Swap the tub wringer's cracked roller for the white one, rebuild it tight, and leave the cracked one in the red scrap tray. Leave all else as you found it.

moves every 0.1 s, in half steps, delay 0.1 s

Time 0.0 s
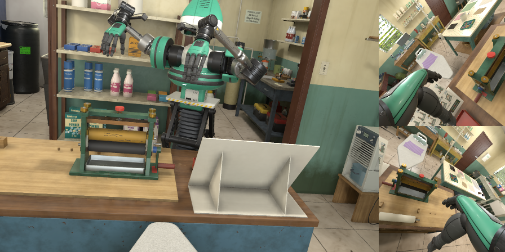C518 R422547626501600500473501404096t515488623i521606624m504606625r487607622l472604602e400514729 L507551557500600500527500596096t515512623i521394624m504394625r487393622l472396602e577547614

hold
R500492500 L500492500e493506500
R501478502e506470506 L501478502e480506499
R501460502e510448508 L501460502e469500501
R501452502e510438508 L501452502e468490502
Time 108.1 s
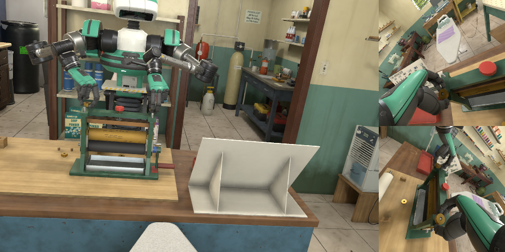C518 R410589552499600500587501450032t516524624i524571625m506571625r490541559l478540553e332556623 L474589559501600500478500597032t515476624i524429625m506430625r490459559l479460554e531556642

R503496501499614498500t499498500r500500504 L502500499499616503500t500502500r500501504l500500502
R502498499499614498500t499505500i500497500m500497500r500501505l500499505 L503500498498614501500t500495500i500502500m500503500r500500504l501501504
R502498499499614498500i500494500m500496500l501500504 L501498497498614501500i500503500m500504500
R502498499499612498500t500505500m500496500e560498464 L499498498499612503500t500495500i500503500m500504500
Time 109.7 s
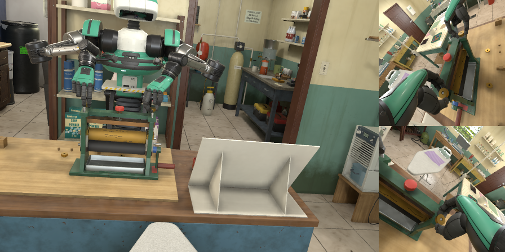C518 R411589553499600500534500406019t515529624i524564625m506564624r491540560l479540554e332556623 L474589559500600500546500589021t514471624i523435625m506435625r491460561l480461555e535558646

R499500498502386499500t501514497m500497499r499501498l500501498 L498498497500386500500l500500498
R499502498502386499500t501512497i499494499 L498498497500386500500t504482495i499508498m499509497r500499497l500499498e453498455
R501502497502394499500t501511497i499495499m500497499r500501499l500501499 L498498497500394500500r500499498
R501502497502406499500t500509497i499495499m500498499r500501499 L498498497501406497500t503483495i499507498m500507497l500499499e439490449
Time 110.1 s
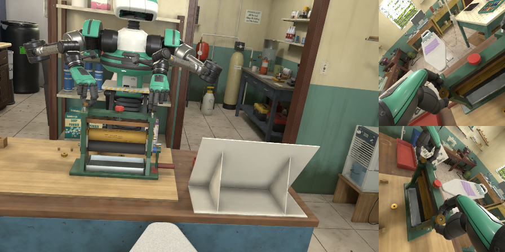C518 R411589553499600500594501465020t515529624i524564625m506564624r490541557l479541552e335556621 L474589560499600500463500593020t515471624i524435625m506436624r490459557l479460552e527558639

R502502499502420499500t500504499i500498500m500499500 L499498496501418497500t501492498i499503499m500503499
R502502499501428502500t499500500i500501500m500501500r500499501l500499500 L501498497501428497500t500500499i500499500m500499500r500501501l500501501
R502502499501450502500t500499500r500499501 L501498497502450499500t500501500i500498500m500499500l500501501
R500502500501476502500t500499500i500502500m500502500 L501498497502476499500t501501500i500498500m500498500
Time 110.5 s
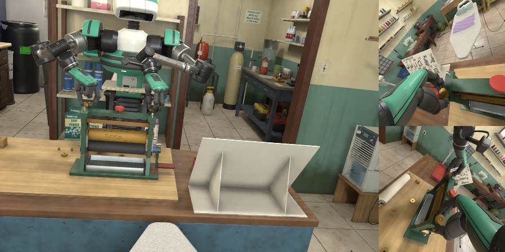C518 R411589552500600500600500510022t515528624i524565626m506565624r490541557l478540551e346555616 L474589559500600499426500567023t514473624i523435625m506435625r490460558l479460552e517558632

Rt500498500i500502500m500503500 Lt501501500i500497500m500498500
Rt500497500i500504500m500504500 Lt501502500i500496500m500496500
R501498502t500494500i500506500m500506501r500500502l501500502 L499500503t501505500i500495500m500494500r500500503l500500503
Rr500501505l501499505 Lt500505500
